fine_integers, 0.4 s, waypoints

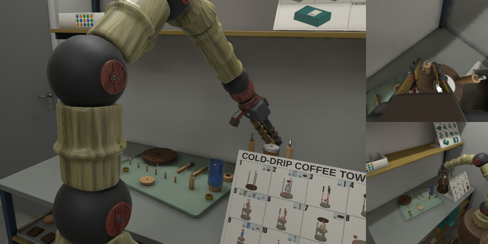R 642 -366 1061, 36 -53 -77, -82 -57 1, 30. Base. Camera -361 -225 1397, 94 17 -28, 19 -98 2
64241,-36605,106113,23763,-12459,8608,3041,0,0,0

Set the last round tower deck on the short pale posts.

62002,-32529,111560,23756,-12452,8620,7301,3,-25,-1
